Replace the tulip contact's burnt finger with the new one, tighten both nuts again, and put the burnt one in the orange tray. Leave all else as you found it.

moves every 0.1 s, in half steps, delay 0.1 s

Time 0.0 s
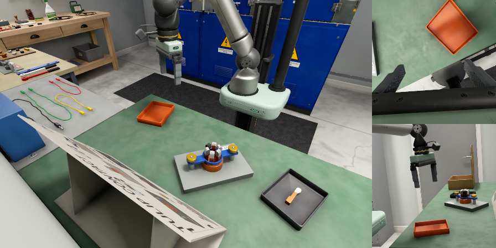C538 R483577414499600495451503587110e524508498

hold
R502502496500510500500
R503504488500524498491
R506506477500548498500
R509508465500572496492
R513510455500590496500
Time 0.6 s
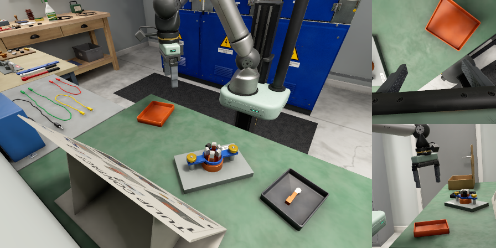C538 R484578411499600496478504597093e525507494

R510514451500600496493
R512514451500606496500
R512512449500608496492e502504452
R514514449500606496500e501506454
R512514451500606496493e502506452
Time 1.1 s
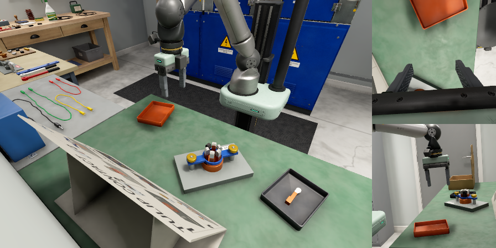C538 R488581397499600497569503572078e528506480

R514512451500606498500e504508452
R514514449500606498492
R512514449500608496500
R512514451500608496493
R514514451500606498500
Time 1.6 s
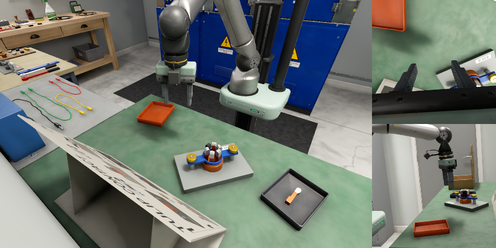C538 R492585383500600498597500478056e529509466

R514514449500606498492
R512514449500608498500
R512514451500608498493e505520454
R514512449500606498500e505520456
R512514449500606498497e508522451
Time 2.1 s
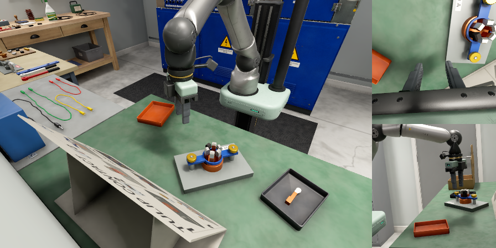C538 R495589369500600499531499405041e531513452

R514514449500606498500
R512514451500606500500
R512514451500608500500
R514514449500608500500
R512512451500602500500
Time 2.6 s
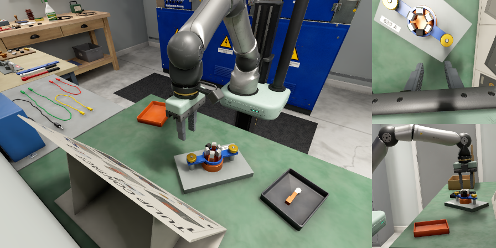C538 R499593354500600500434499425038e535520438

R513512455500594500500
R509510465500576500500
R506506477500552500500
R501502488500528500500
R502502494500512500500
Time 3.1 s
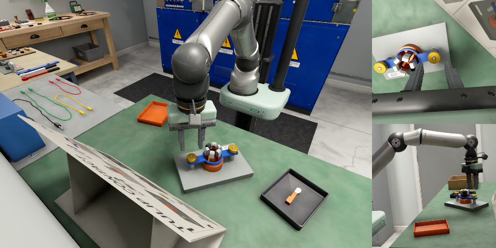C538 R502595345500600500401500486038e539528427

hold
hold
R500502502
R500514500
R498528500e490504501
